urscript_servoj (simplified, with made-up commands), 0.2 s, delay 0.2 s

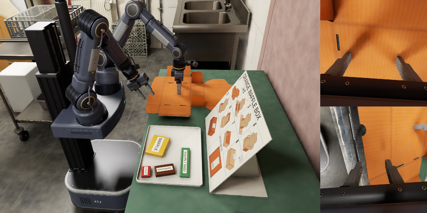R joints -46 30 9 132 -75 42 26, 330 1 30, 51 0 -86, 86 0 51, 48. L joints -22 40 -11 92 -16 54 23, 495 116 15, 0 0 -100, -1 -100 0, 94. Torso joints 380. Base. Camera 547 -1113 744, -11 81 -57, 99 11 -4
right: servoj([-0.8069, 0.5258, 0.1520, 2.3031, -1.3045, 0.7332, 0.4587])
right: rq_move(144)
left: servoj([-0.3788, 0.6986, -0.1868, 1.6111, -0.2767, 0.9367, 0.3995])
left: rq_move(36)
set_torso([0.380])
set_base([0.000, 0.000, 0.0000])

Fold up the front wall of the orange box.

right: servoj([-0.8013, 0.5261, 0.1524, 2.2941, -1.2965, 0.7321, 0.4460])
left: servoj([-0.3740, 0.7166, -0.1905, 1.6230, -0.2803, 0.9082, 0.4038])
left: rq_move(35)
set_torso([0.379])
set_base([0.000, 0.000, 0.0001])
